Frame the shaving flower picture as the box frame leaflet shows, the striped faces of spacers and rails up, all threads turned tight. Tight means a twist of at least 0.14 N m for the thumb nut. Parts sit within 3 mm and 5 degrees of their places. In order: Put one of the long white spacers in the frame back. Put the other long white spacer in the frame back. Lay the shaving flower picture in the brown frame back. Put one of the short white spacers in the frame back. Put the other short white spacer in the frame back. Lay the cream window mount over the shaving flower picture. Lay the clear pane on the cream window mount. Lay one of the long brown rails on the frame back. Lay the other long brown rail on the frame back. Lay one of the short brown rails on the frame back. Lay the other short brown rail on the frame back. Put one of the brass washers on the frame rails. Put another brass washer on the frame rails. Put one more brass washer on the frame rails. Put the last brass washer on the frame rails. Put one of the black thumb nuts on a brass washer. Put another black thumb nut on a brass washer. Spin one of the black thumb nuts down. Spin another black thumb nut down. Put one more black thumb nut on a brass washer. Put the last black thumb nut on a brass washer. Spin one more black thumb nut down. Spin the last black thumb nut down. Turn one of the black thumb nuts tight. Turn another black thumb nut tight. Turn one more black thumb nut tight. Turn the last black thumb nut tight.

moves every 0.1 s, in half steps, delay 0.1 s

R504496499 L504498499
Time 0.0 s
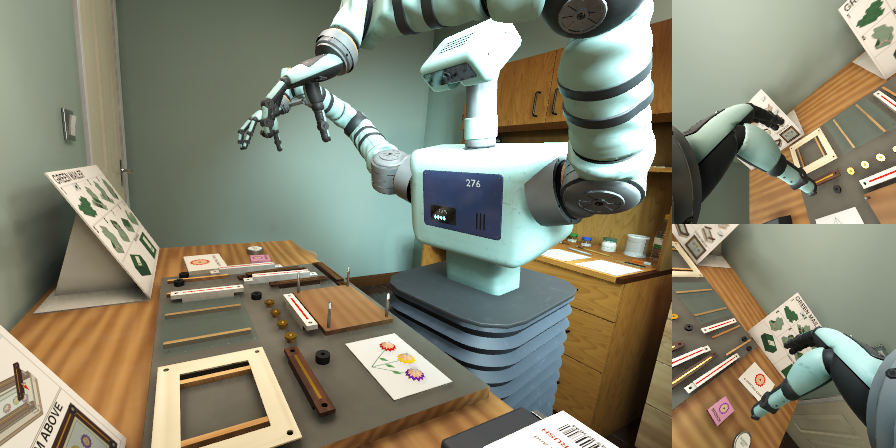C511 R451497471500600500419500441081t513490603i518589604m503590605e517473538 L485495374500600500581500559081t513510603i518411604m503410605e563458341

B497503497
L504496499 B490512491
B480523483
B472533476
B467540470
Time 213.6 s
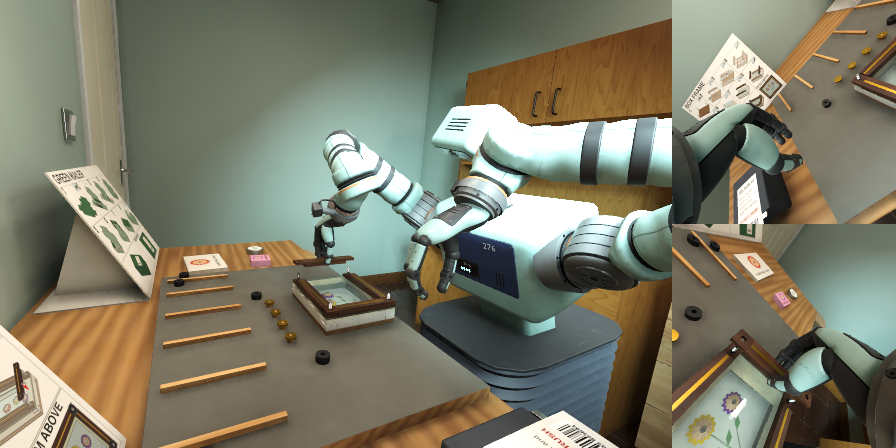C511 R496557423500600500457500590015t512525605i518552606m504553605e504495472 L533543351500600500590500543026t513480604i518441606m503441605e614500316

R503498504
hold
R500498502
R500504502
R501508504
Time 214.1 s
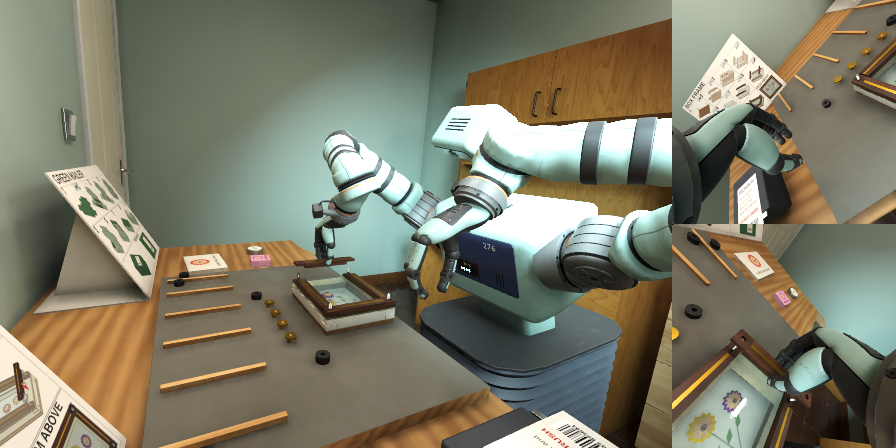C511 R496558423500600500457500590015t512525605i518552606m504553605e503495472 L533543352500600500590500543026t513480604i518441606m503441605e614500316

R501510504498502498500
R503510504498504498500
R503506504
hold
hold
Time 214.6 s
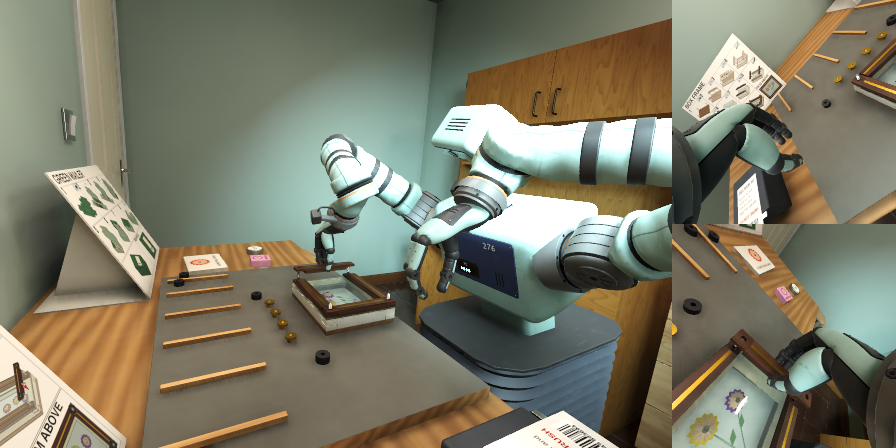C511 R496560423501600499459501591015t512525605i518552606m504553605e502497473 L533543352500600500590500543026t513480604i518441606m503441605e614500316

hold
R500498502500502500500
R500500500
R500502500500502498500
hold
R500500502500500500500
R500500502
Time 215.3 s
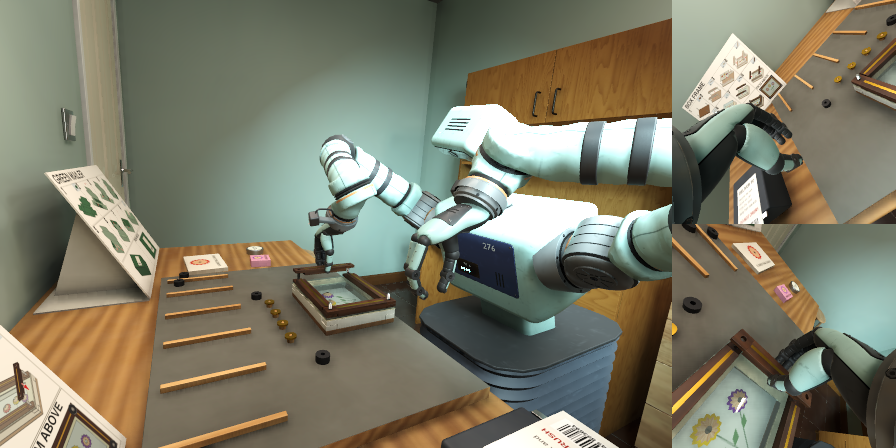C511 R496561423502600499460502592015t512525605i518552606m504553605e502498472 L533543352500600500590500543026t513480604i518441606m503441605e614500316

R501502504
R503502504
R503502504
hold
R502500502
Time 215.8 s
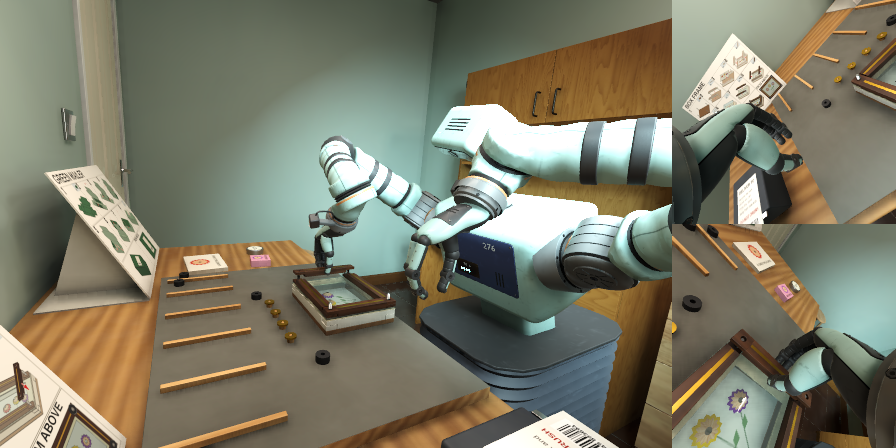C511 R496562423502600499460501592015t512525605i518552606m504553605e501499472 L533543352500600500590500543026t513480604i518441606m503441605e614500316

R502502500
R500504502t503517494m500494497
R500504502
hold
hold
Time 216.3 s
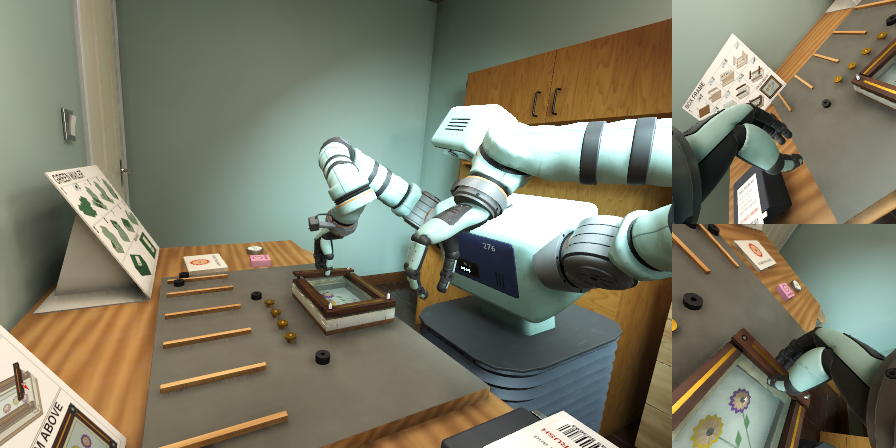C511 R496564423502600499460501592015t513525604i518552606m504553605e501500472 L533543352500600500590500543026t513480604i518441606m503441605e614500316

R503498504500500498500
R501498504501498496500
R501500504503498493500
R503500504503500493500
R502500502501500496500
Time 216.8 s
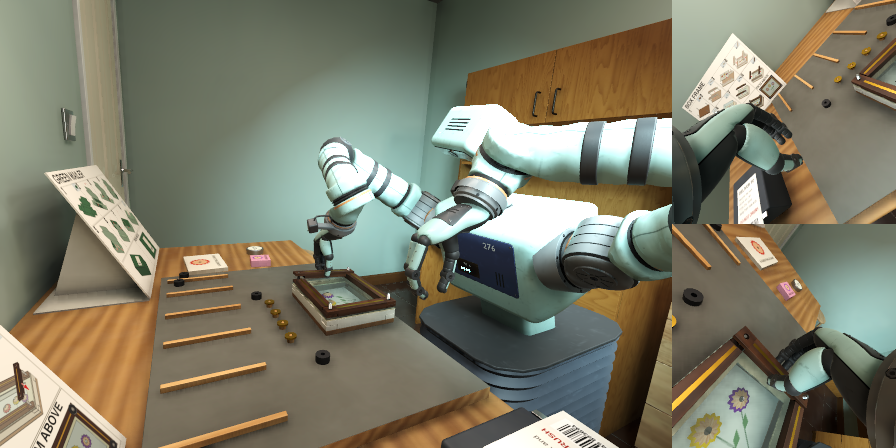C511 R496564423505600500459502591015t513525604i518552606m504553605e501500472 L533543352500600500590500543026t513480604i518441606m503441605e614500316

R502502502
R501502504
hold
R500502502
hold
R500502502498500500500
R500504502
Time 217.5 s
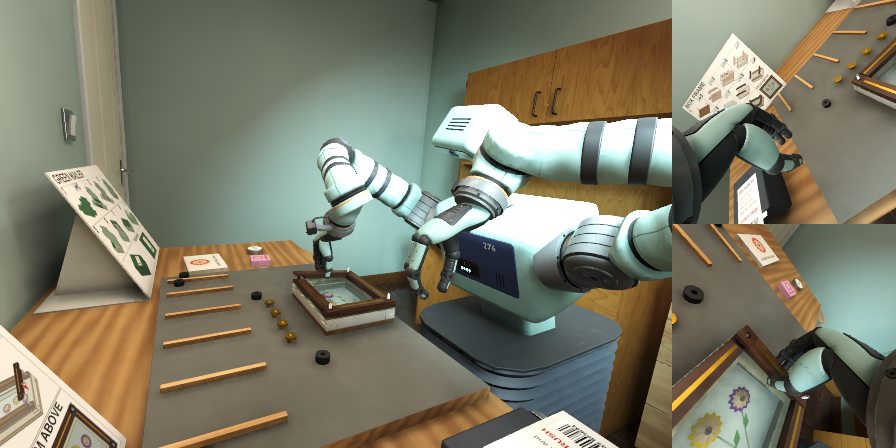C511 R496565423506600501459502591015t513525604i518552606m504553605e501500472 L533543352500600500590500543026t513480604i518441606m503441605e614500316

R500506502500500502500
R500506502500500502500
R503506504
R501508504e492514501
Re492516499
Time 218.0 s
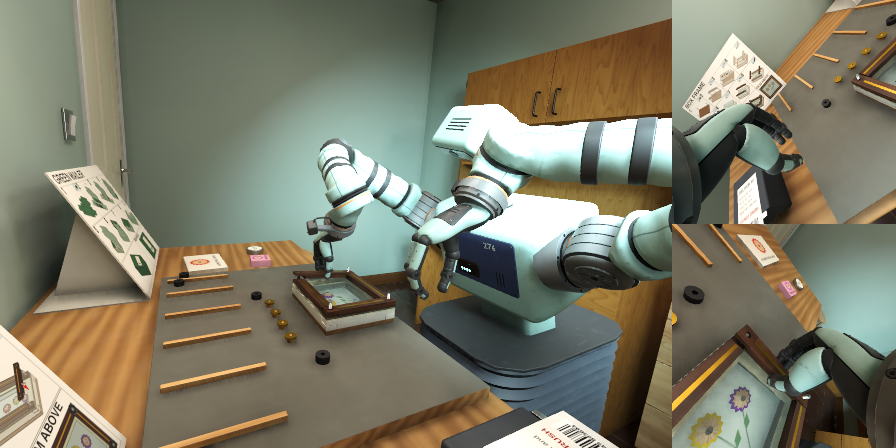C511 R496565423505600500459502591015t513525604i518552605m504553605e500501472 L533543352500600500590500543026t513480604i518441606m503441605e614500316

hold
hold
hold
R500498502
hold
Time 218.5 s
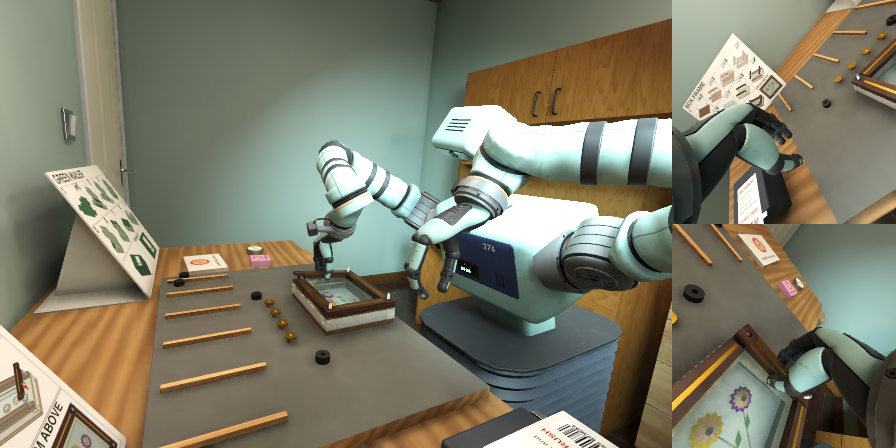C511 R496565423505600500459502591015t513525604i518552605m504553604e500502472 L533543352500600500590500543026t513480604i518441606m503441605e614500316

hold
hold
R500498502
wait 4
R503502504t501509498i499494498m500497499
R503504504t499500500i500499500m500499500
Rt500499500i500501500m500501500
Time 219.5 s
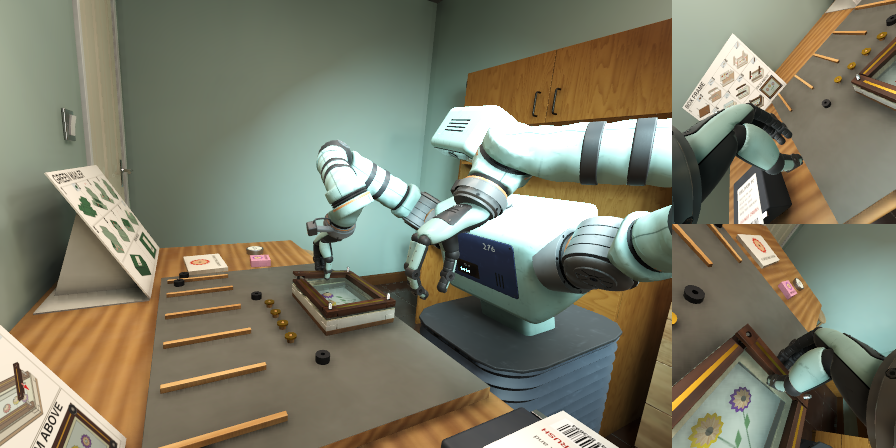C511 R496565423505600500459502591016t513524604i518552605m504553605e500502472 L533543352500600500590500543026t513480604i518441606m503441605e614500316

Rt500499500i500502500m500502500
Rt500499500i500503500m500503500
Rt500498500i500503500m500503500
Rt500494500i500507500m500506500
Rt500496500m500504500
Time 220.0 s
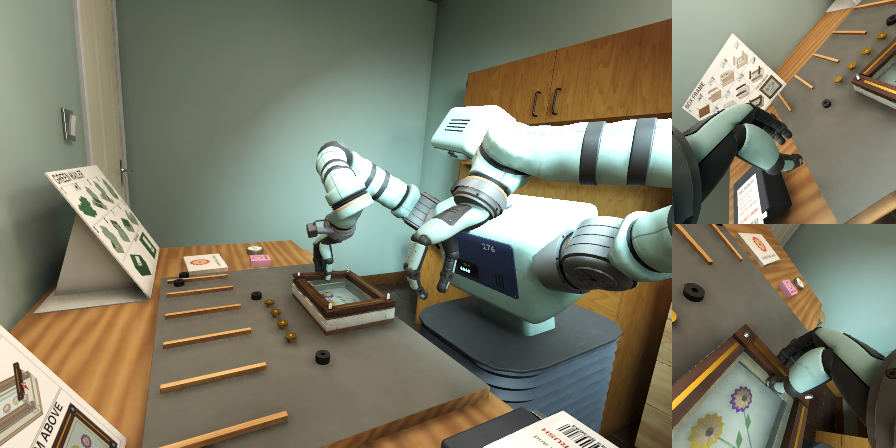C511 R496566423505600500459502591022t513522605i518556606m504556605e500502472 L533543352500600500590500543026t513480604i518441606m503441605e614500316

R500498502
Ri500501500
Rm500501501
hold
R505496503
R513494506499498504500
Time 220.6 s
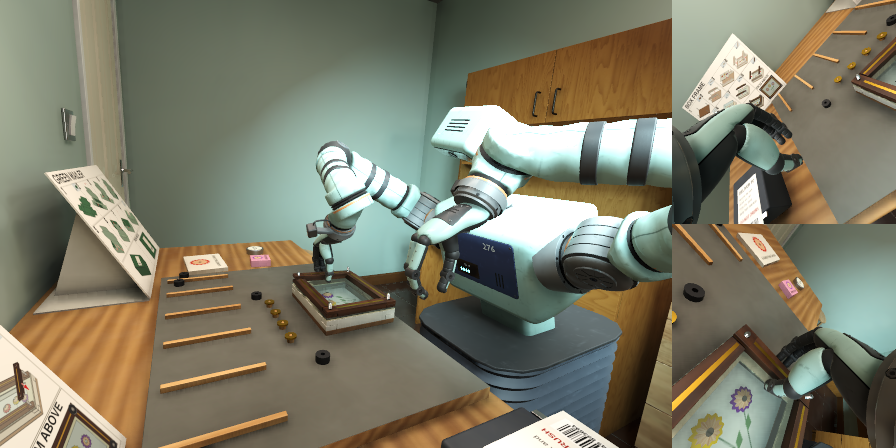C511 R496566423505600500459502591030t513518605i518561606m504561606e500502472 L533543352500600500590500543026t513480604i518441606m503441605e614500316

R522492510499496508500
R522492512499496506500
R518496511501496504500t500503500i499496500m500496500
R511498506501498504500t500505500i499494500m500494500
Rt500505500i500494500m500494500
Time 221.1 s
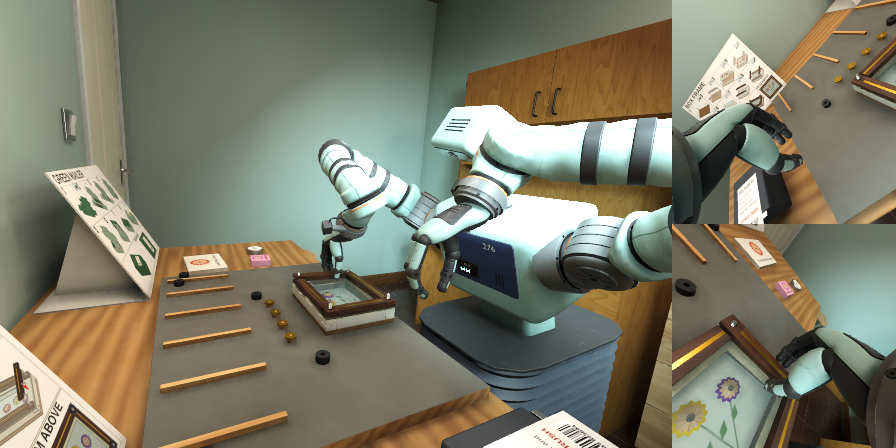C511 R501565425500600500456500590027t513519605i518559606m504559606e500501473 L533543352500600500590500543026t513480604i518441606m503441605e614500316

Rt500505500i500493500m500494500
Rt500504500i500494500m500494500
Rt500502500i500497500m500494500
Rt500505498i500495498m500497498
Rt501512496i500492496m500496497
Rt501517494i499489495m500495496
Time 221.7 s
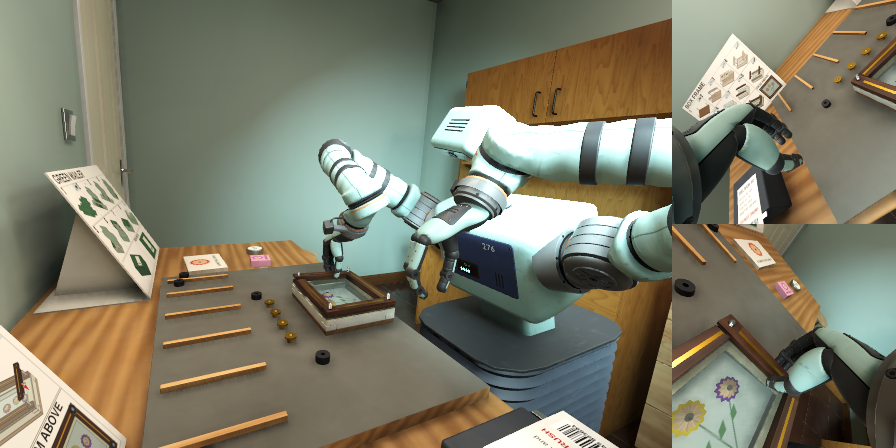C511 R501565425500600500456500590016t513524604i518552605m504553606e500501473 L533543352500600500590500543026t513480604i518441606m503441605e614500316

Rt501516495i499490496
Ri499489497m500494498
hold
hold
R500492502
R502486502
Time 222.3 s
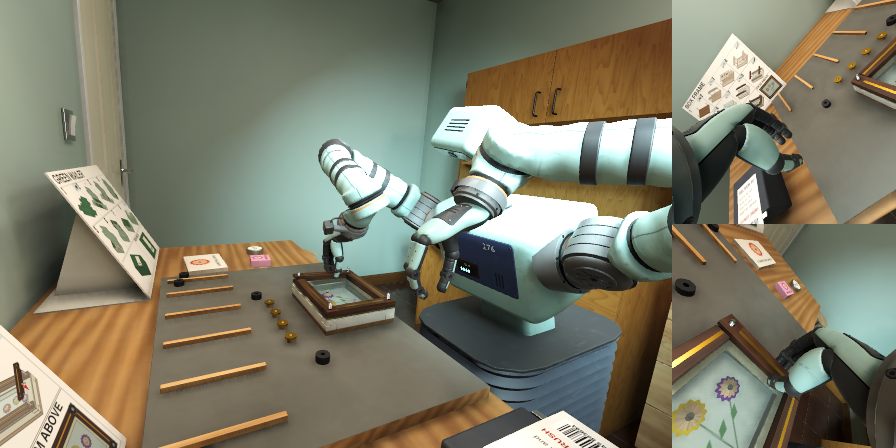C511 R501565425500600500456500590015t513525604i517552605m504553605e500501473 L533543352500600500590500543026t513480604i518441606m503441605e614500316

R502482502
R502482502
R502484502
R500484502
R500484502
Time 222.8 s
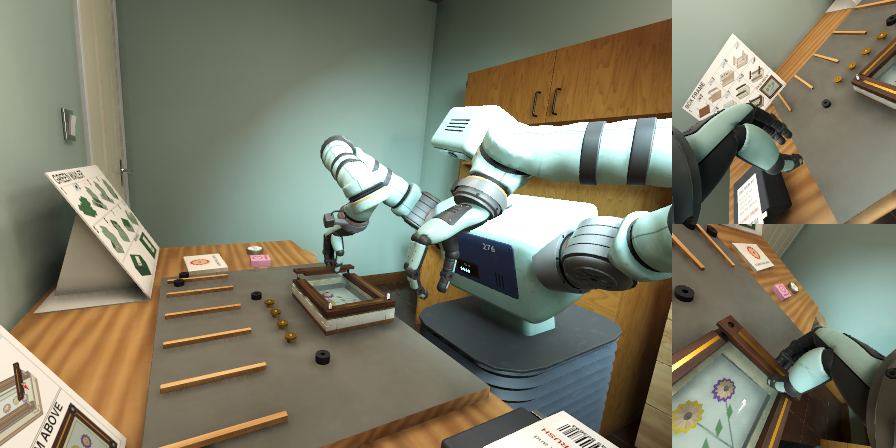C511 R501562425500600500456500590015t513525604i517552606m504553605e502498473 L533543352500600500590500543026t513480604i518441606m503441605e614500316

R502484502
hold
R500494502
hold
hold
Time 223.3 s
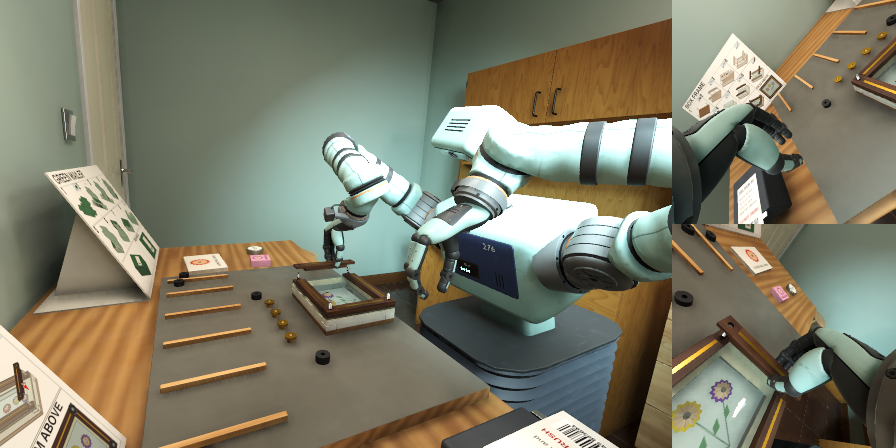C511 R501559425500600500456500590015t513525604i517552606m504552605e503496474 L533543352500600500590500543026t513480604i518441606m503441605e614500316

R501492504500500498500
R501486504499500496500
R501490504497500496500
hold
hold
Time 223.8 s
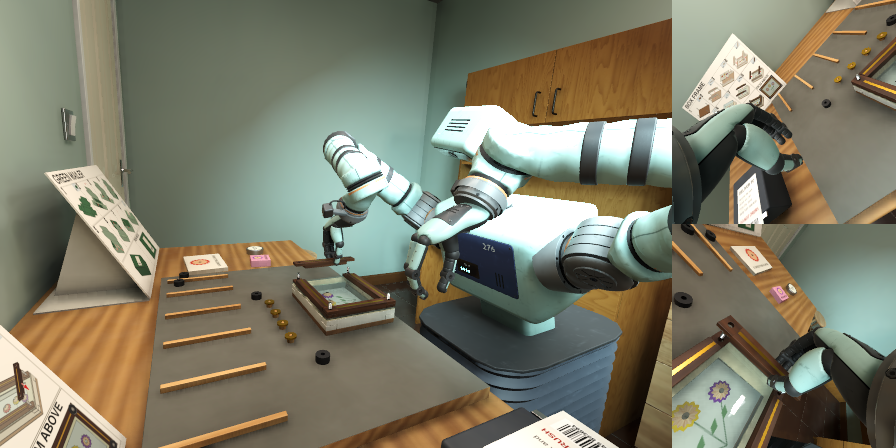C511 R501557425502600499456502590015t513525604i517552606m504552605e503496475 L533543352500600500590500543026t513480604i518441606m503441605e614500316

hold
R502502502502500502500
R502510502
R502512502
R502512500
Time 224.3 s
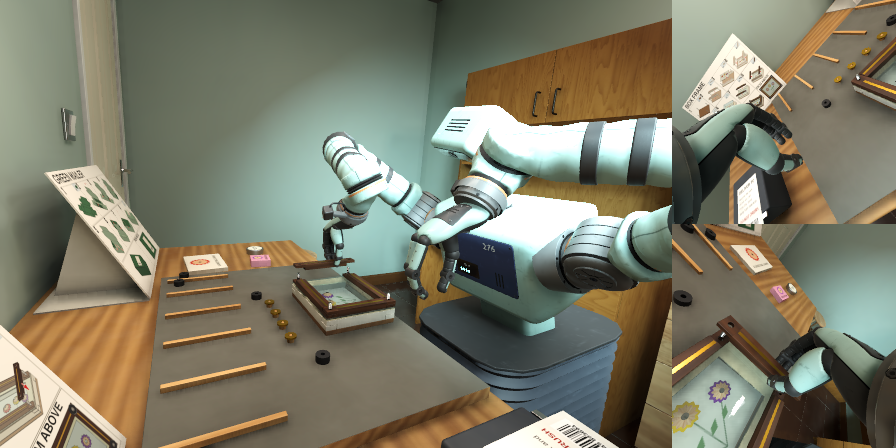C511 R501559425501600500456501590015t513525604i517552606m504552605e503496474 L533543352500600500590500543026t513480604i518441606m503441605e614500316

R502508500500500502500
R500504502
R500502502
hold
R501500504
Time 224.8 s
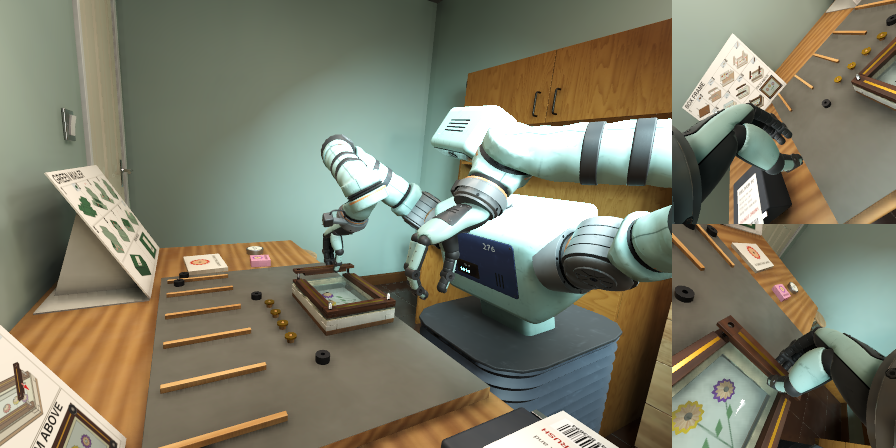C511 R501562425500600500456500590015t513525604i517552606m504552605e502498473 L533543352500600500590500543026t513480604i518441606m503441605e614500316

R501502504
R503502504
R504502501
hold
R502500502
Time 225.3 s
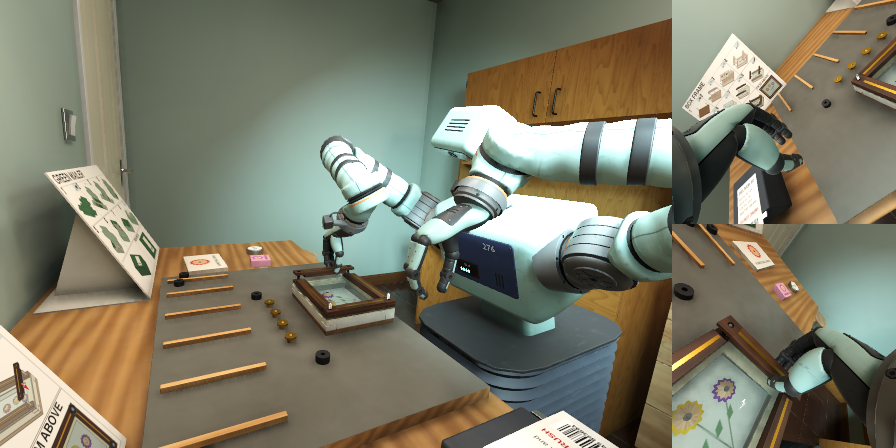C511 R501563425501600500456500590015t513525604i517552606m504552605e501499473 L533543352500600500590500543026t513480604i518441606m503441605e614500316

R500502502
R500504502
hold
hold
hold
